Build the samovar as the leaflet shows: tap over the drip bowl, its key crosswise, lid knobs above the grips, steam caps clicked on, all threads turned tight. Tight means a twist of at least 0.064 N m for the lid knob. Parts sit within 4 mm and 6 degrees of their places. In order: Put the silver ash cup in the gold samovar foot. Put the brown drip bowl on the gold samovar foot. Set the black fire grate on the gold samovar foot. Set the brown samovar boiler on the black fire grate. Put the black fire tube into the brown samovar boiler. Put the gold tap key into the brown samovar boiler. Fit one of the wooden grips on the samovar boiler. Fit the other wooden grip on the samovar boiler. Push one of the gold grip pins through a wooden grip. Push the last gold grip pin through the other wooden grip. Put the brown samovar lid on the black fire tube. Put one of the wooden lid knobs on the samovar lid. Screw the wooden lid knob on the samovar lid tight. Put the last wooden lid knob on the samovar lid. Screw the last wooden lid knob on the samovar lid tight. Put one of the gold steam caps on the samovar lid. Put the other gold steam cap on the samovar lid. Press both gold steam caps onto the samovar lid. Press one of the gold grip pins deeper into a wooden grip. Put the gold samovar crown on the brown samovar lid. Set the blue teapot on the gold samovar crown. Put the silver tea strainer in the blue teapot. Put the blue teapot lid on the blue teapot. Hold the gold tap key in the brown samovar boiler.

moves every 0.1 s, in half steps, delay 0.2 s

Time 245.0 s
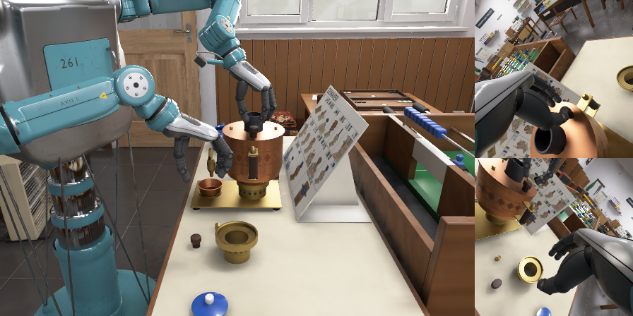C523 R478584419507600503593492535042t515518624i523575625m506575625e391542372 L509562472501600499409501542024t519473624i524435625m506433626e488491552

R475566534500464500500t500502500 L546494579497500496500t497501501
R474564536500464500500t500502500i500498500m500497500 L549490583499500497500t498501500
R478566529500464500500t500501500i500499500m500499500 L548480580500500496500i500499500e468498573
R486570518500464500500t500503500i500498500m500499500 L547474577498502495500e466492568
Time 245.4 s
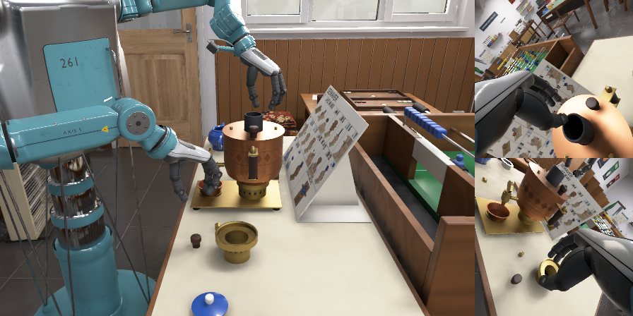C523 R473599426506600505581493559036t515521624i523572625m506572625e389545373 L519559488503600498409504542027t516474625i524432626m506432626e483492567

R494568508500470500500t500501500i501500500m500501500 L546484576
R499562502499480502500i500501500 L546500576499500497500
R500544500500488500500t500499500i500501500 L540514566499500497500
L530524550499500497500
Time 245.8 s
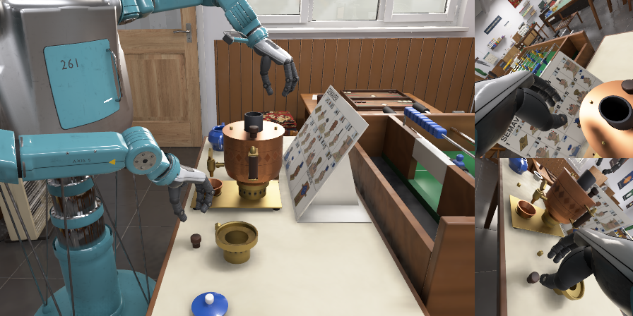C523 R472612428504600506568493573035t515522624i524572626m506573625e392548376 L529557504506600497410507543028t516475624i524432625m506432626e476492580

R498504499 L519522533499500497500
L509512516
hold
hold
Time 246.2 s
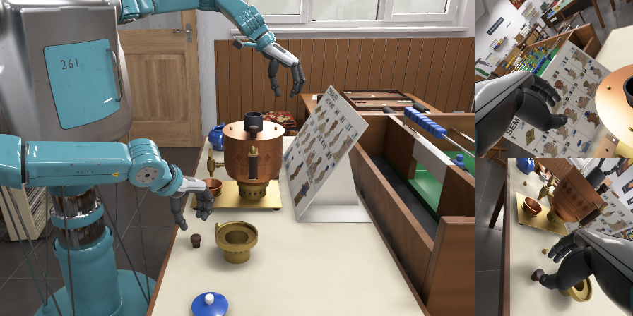C523 R471614428505600506567493574036t515521624i524572626m506573625e392549377 L533560510508600496410509543028t516475624i524432625m506432626e473495584

hold
hold
hold
R501502503 L499500497
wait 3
R505506496
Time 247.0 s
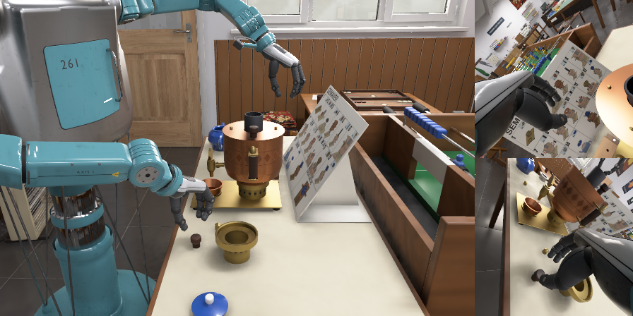C523 R471614428504600506567493574036t515521624i524572626m506573625e392549377 L532560509508600496410509543028t516475624i524432625m506432626e473495584

R507516490499498502500
R506522492
R502526496
R500530500
R500532500
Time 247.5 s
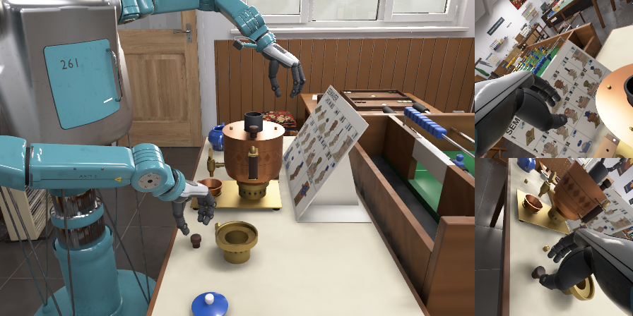C523 R473617427504600506567494574036t515521624i524572626m506573625e394550379 L532560509508600496410509543028t516475624i524432625m506432626e473495584

R500526500
R500518500
R500510500
R500506500
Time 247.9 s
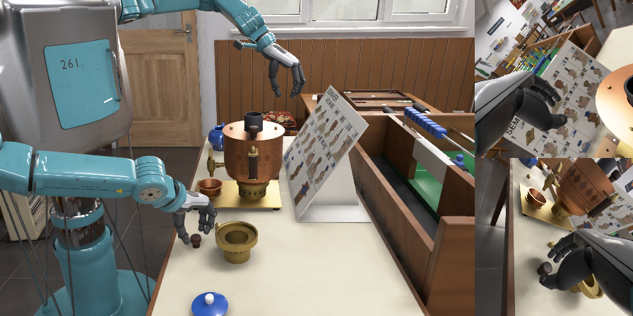C523 R472623427504600505567494574036t515521624i524572626m506573625e394552382 L532560509508600496410509543028t516475624i524432625m506432626e473495584

R500502500e503494499
hold
hold
hold
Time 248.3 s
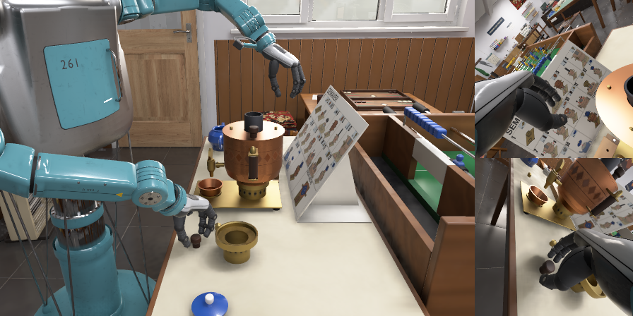C523 R473624427504600506567493574036t515521624i524572626m506573625e394552382 L532560509508600496410509543028t516475624i524432625m506432626e473495584

Rt500503500i500497500m500497500
Rt500505500i500495500m500492500
Rt500505500i500495500m500490500
Rt500505500i500494500m500495500
Rt500504500i500494500m500496500
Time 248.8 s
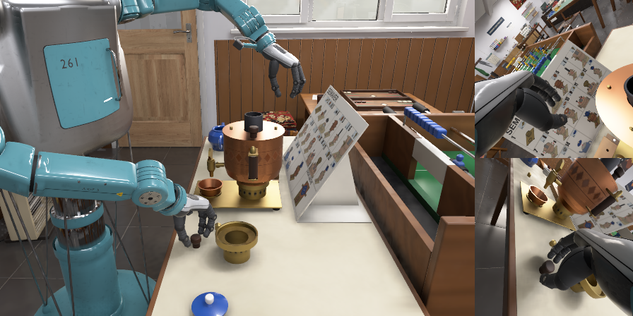C523 R472624427504600505567493574027t515525624i524568626m506566625e394552382 L532560509508600496410509543028t516475624i524432625m506432626e473495584

Rt500504500i500496500
Rt500503499i500498499
Rt500509497i499496498m500495498
Rt501514496i499493498m500493497
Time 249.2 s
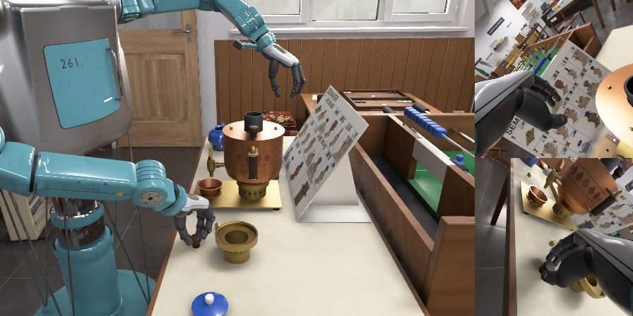C523 R472624427504600505567493574019t515529625i524563626m506563625e394552382 L532560509508600496410509543028t516475624i524432625m506432626e473495584

R500496500
R500488500m500493497
R500478500
R500468500t501510497i499495498m500494498
